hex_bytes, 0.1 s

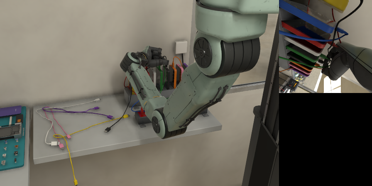R 124 570 1390, 92 21 34, -35 1 94, 0, tips 23 49 130, 25 62 131, 8 54 75, -14 52 67. Camera 1612, 0 47 88, 100 1 0

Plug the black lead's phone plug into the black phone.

815802804800800800FFF800800800800800800800800800800800800
